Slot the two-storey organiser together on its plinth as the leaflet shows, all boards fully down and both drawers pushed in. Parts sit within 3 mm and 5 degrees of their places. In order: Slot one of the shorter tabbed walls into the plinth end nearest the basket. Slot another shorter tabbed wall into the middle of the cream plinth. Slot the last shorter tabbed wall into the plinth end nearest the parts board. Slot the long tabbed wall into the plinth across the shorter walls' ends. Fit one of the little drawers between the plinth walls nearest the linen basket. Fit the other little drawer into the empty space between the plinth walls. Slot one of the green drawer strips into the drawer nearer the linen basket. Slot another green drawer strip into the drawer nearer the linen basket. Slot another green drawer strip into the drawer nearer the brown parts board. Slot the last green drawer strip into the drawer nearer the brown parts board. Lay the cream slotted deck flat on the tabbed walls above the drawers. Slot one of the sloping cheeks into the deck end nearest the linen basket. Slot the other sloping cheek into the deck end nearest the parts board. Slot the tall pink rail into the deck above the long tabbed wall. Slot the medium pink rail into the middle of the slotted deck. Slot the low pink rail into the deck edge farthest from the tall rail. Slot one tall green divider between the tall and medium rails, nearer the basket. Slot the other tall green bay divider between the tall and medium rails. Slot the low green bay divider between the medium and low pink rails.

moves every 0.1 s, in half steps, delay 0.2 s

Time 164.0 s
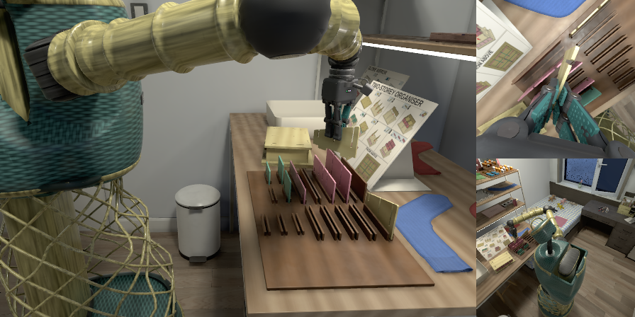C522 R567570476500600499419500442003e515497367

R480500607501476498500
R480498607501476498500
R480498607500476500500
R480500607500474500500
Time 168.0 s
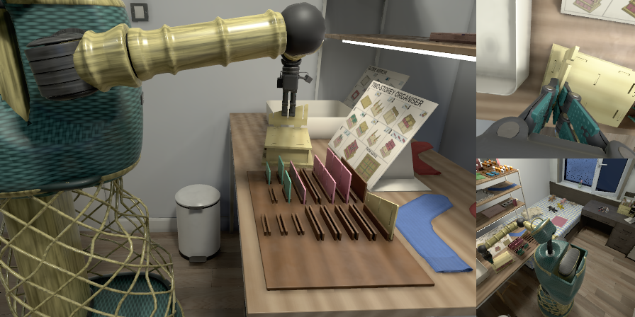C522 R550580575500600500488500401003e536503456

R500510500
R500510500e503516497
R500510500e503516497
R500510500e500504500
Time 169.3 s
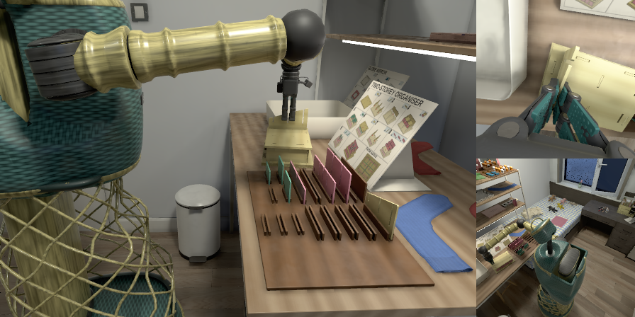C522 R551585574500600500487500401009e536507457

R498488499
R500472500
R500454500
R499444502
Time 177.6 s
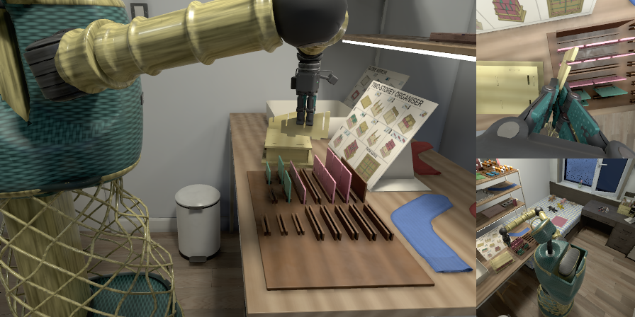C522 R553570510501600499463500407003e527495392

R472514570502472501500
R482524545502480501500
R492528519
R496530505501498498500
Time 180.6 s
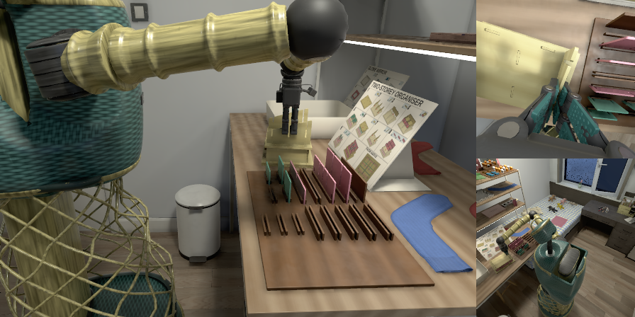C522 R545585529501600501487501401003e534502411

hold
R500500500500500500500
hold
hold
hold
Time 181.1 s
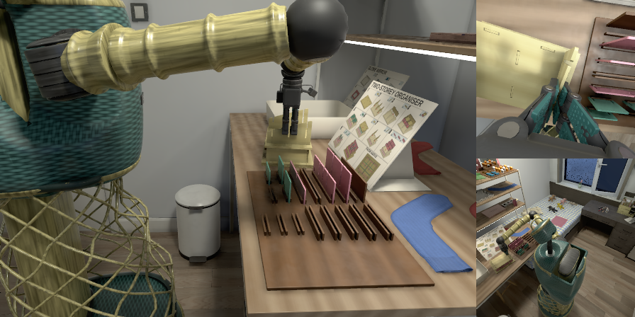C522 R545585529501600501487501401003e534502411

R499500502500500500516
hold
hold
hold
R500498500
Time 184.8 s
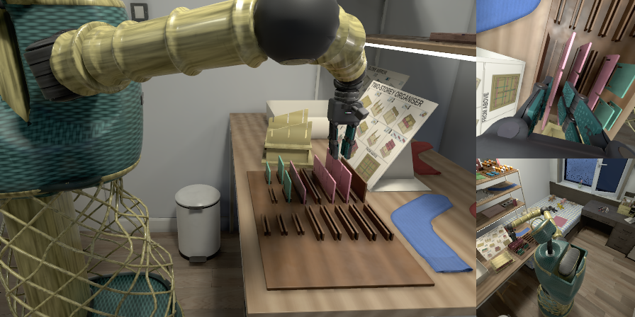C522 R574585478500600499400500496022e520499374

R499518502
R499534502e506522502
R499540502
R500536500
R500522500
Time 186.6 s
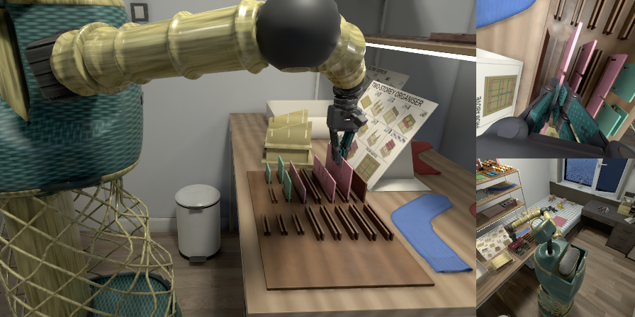C522 R574588478500600499400500496003e521502374

R496402527500506500500e499460517
R492406545498506499500e506462531
R489416561499506502500
R487428577499506502500
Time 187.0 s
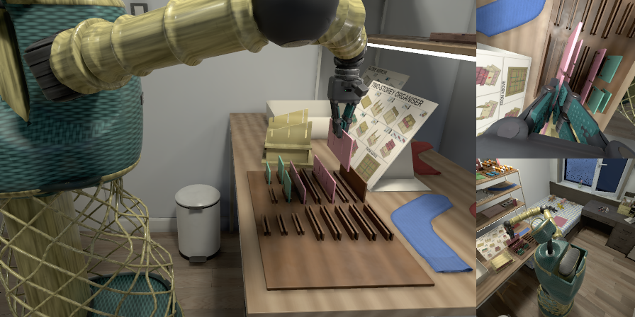C522 R573568482500600500400500500003e519493375

R485444588500506500500
R483458597
R482470601500504500500
R481480603500506500500
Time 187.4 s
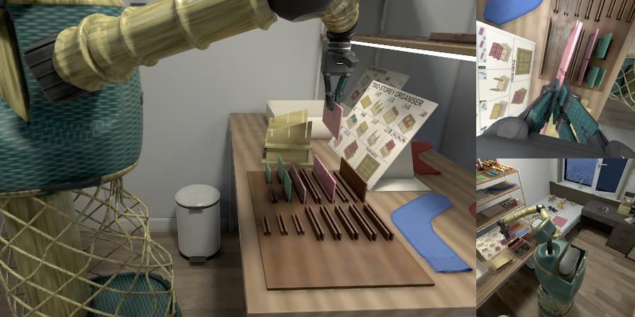C522 R571554500500600499400500504003e523485388

R482482604501506498500e520490586
R482482604501504498500
R481484603500504500500
R481486603500506500500
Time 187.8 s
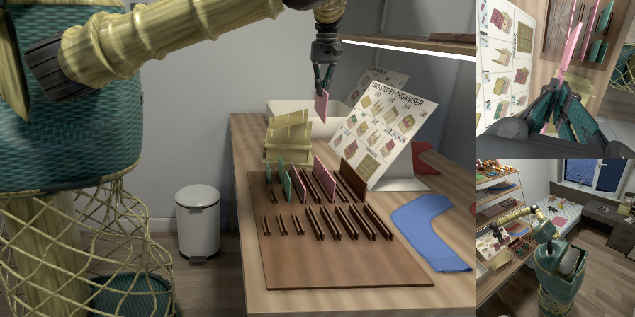C522 R566549525500600499400500508003e529480412

R482490599501506498500
R486500581501504498500
R489510558
R494522529
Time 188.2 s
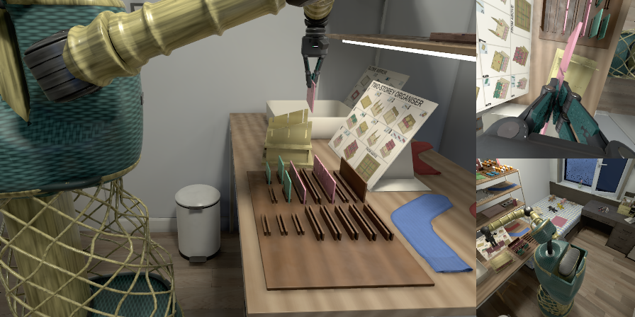C522 R563547545500600498401500512003e530478428

R499528507
R500528500
R500524500
R500514500
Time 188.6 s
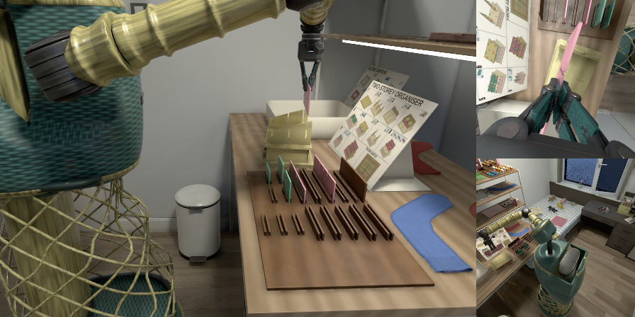C522 R562552550500600499401501512003e532480435

hold
hold
hold
hold
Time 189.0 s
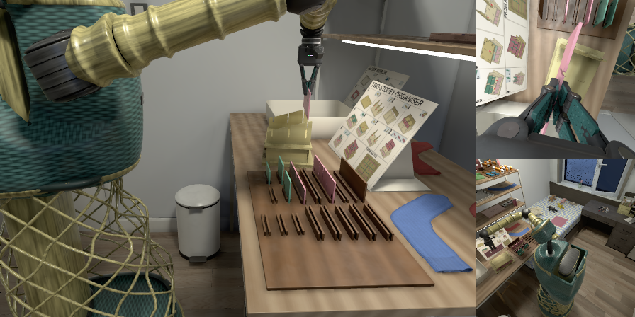C522 R562554550500600499401501512003e532481435

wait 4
R497506500500502500500
R497510500
R500514500
R500514500
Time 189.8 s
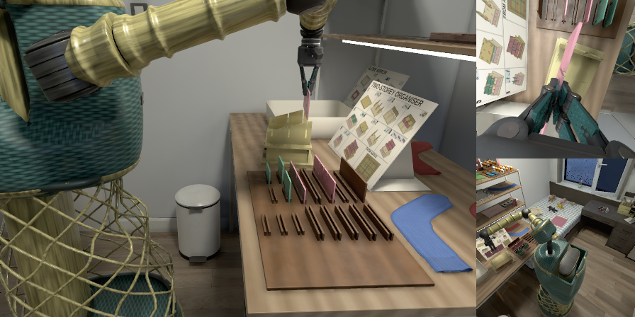C522 R562555550500600499401500513003e532481435

R499516502
R499520502
R500528500
R500534500
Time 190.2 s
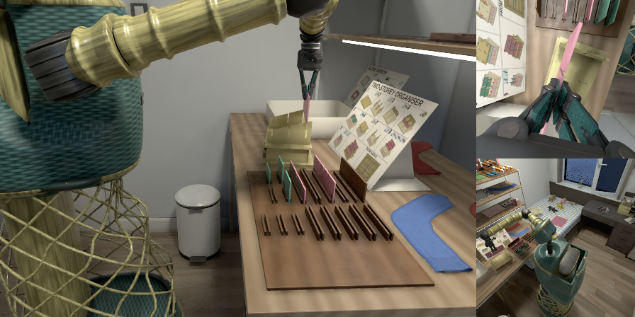C522 R562559550500600499401500513003e533483435

R498536499
R497536500
R500536500
R500536500
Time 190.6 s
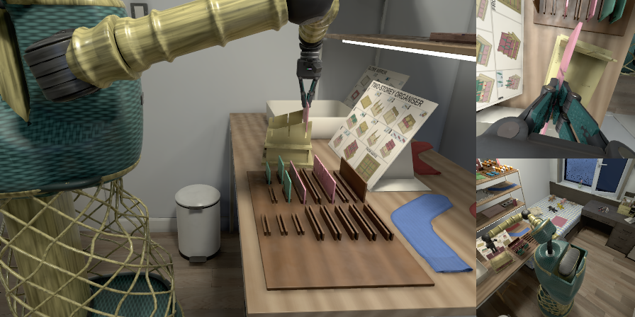C522 R562566550500600499401500513003e533486436

R500534500502500501500e507526498
R500532500
R501524498
R500514500
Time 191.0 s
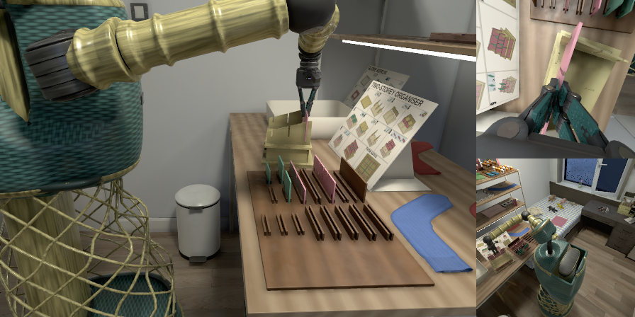C522 R562574550500600499401500513003e535490436

R499508502
hold
R500500500
hold
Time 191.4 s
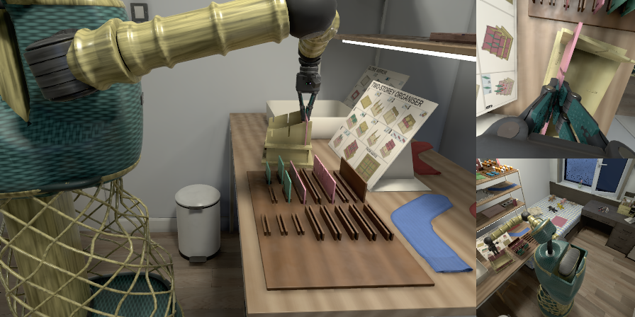C522 R562577550500600499401500513003e535493436

R500500500500500500516
hold
hold
hold
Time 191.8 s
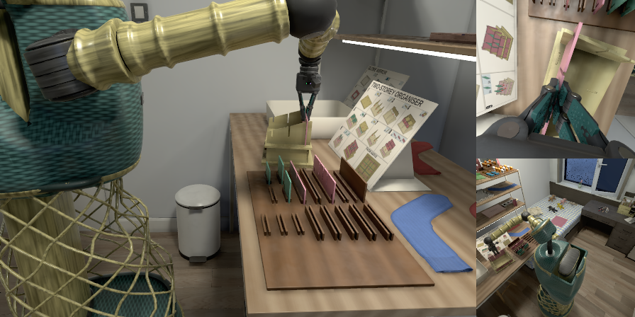C522 R562577550500600499401500513009e535493436

R500496500
R500480500
R500464497
R500454484
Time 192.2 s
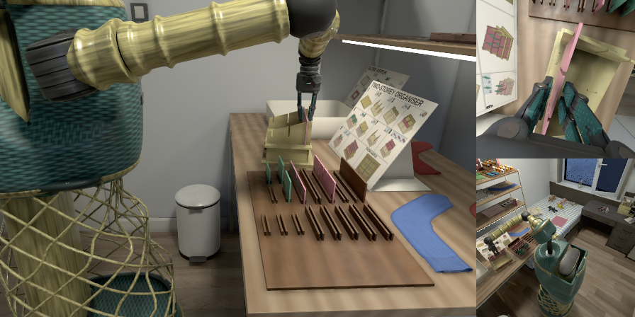C522 R562577550500600499401500513022e535493436

R501454464
R501466432500496500500
R503482404500494500500
R504492390500494500500
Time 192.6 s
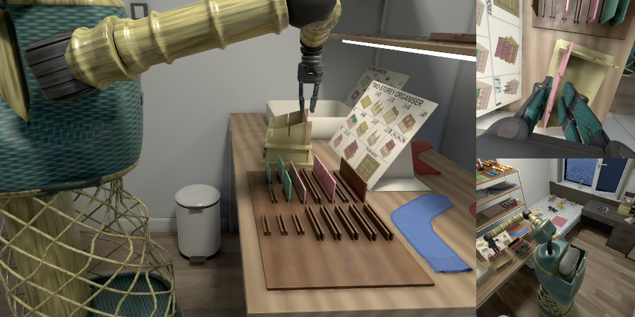C522 R562567544500600499401500512022e534488431

R503498389499494502500
R504498390499494502500e479506398
R504500390499494502500e477512399
R504504390499494502500
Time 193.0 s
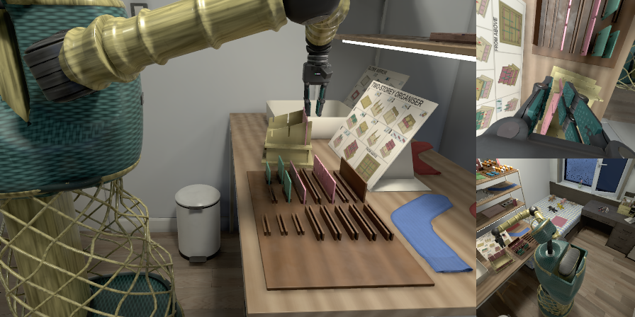C522 R563566521500600500400500508022e530486410

R504508390500494500500
R503518394498494499500
R502532399497492500500
R504556413499492502500
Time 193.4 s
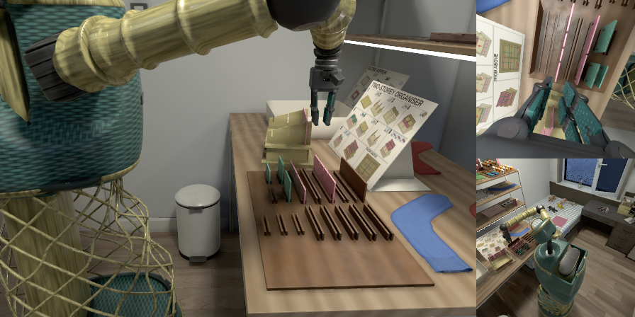C522 R564567496500600500400500503022e524488387

R503576430499494502500
R502578460499494502500e496544473
R500568484
R500552497
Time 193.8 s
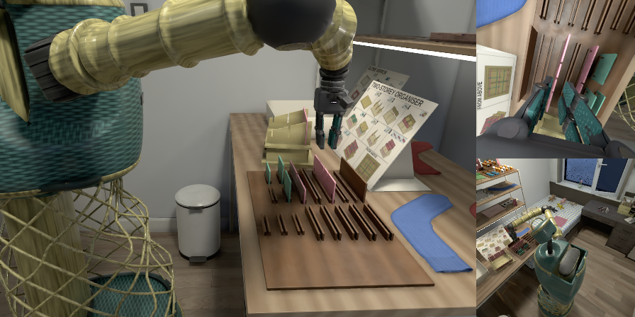C522 R564582478499600499400499497022e518497371

R498536499
R498518499
hold
hold
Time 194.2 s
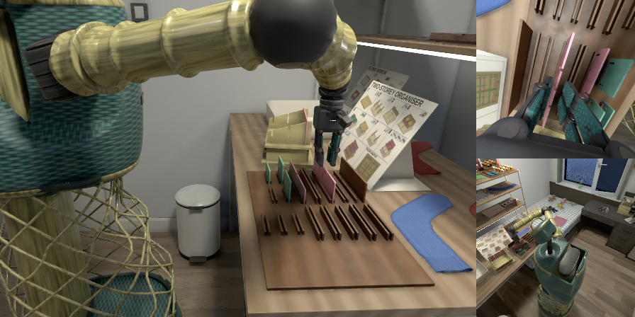C522 R564591477499600499400499496022e518500371

hold
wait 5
R500516503
R502534501
R500540500
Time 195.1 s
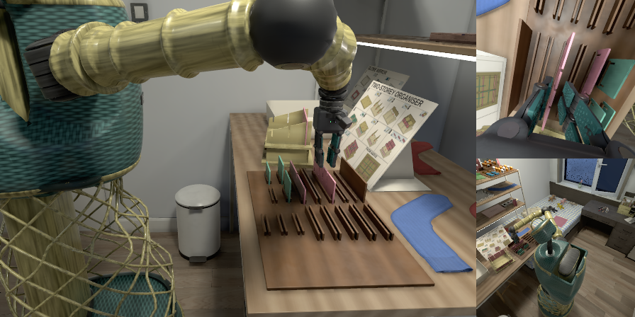C522 R564592477500600499400500496022e519501371

R500534500
R499518502
hold
hold
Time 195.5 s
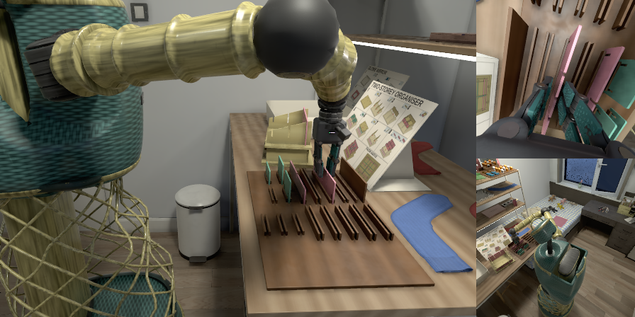C522 R564599477499600499400499496022e520504372

R500500500501500498478
hold
hold
hold
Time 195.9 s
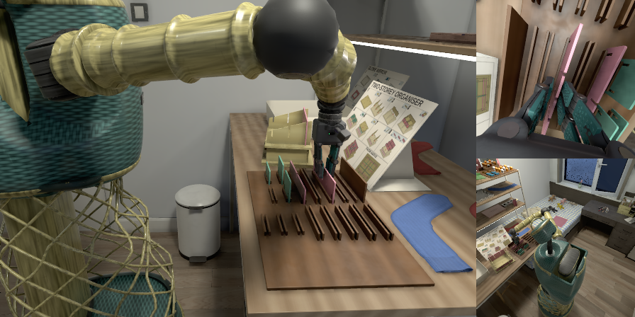C522 R564600477500600500400500496010e520504372

hold
hold
R500482500
R499462502
R499442502
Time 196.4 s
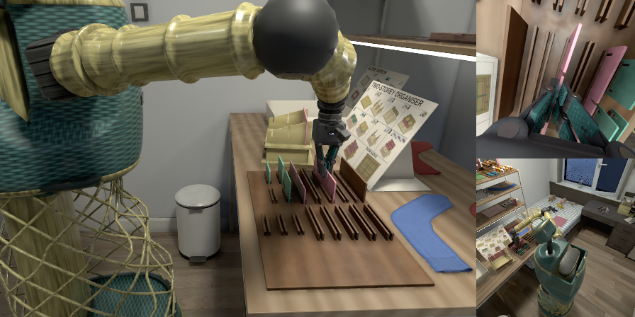C522 R564599477500600500400500496003e519503372

R500426503e491472495
R499410504499504502500e491468498
R498400509e490458500
R495400522500504500500e496456512
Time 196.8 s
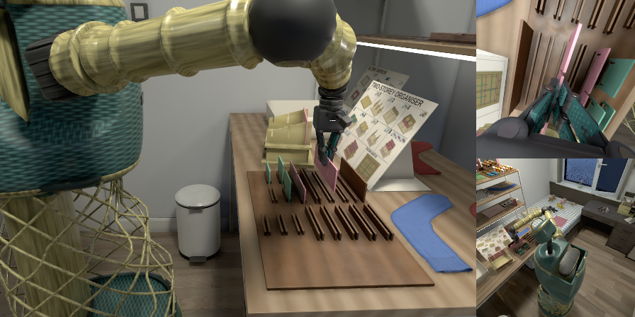C522 R564585477500600500400500497003e517497370

R490406538500506500500e501456524
R487418557499506502500e510456542
R484432574499506502500e519460556
R481452587498506499500e524468569
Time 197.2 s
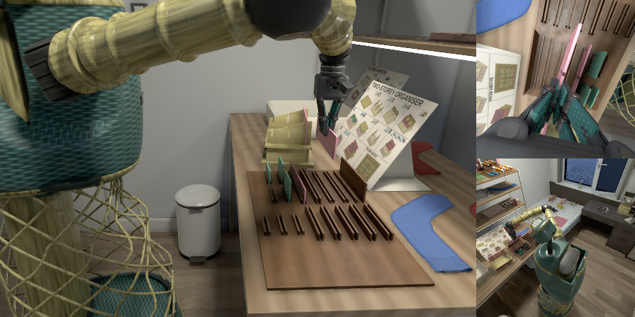C522 R563566482500600500400500500003e517490373

R479468596
R476484599500504500500
R476494602502506501500
R475500604
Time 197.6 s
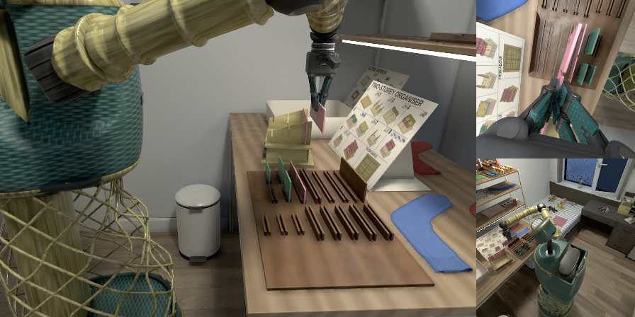C522 R559555500500600498400500504003e522482387

R475500604501504498500
R475500601501504498500e519496588
R476502599501504498500e518502589
R476506599503504500500
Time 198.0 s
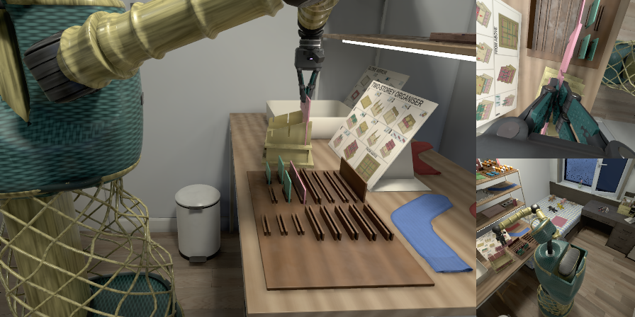C522 R554554523500600499400500508003e527478408

R477508595503506500500
R482514576
R487520551
R494526523
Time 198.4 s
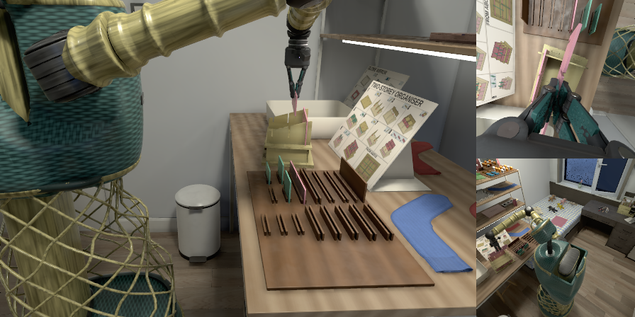C522 R549556547500600499401500512003e531479431

R498528506
R500528500500500500500
R500524500
R499514502
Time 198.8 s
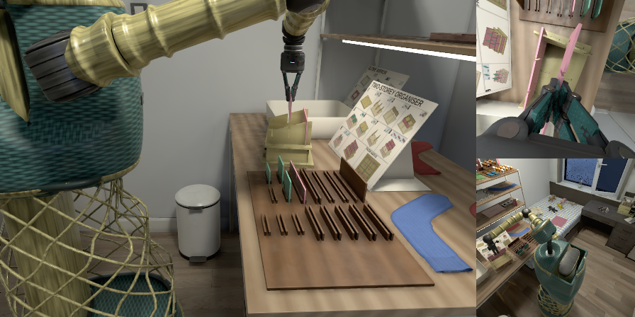C522 R548561552500600500401500512003e532481434

hold
R498500499
hold
hold
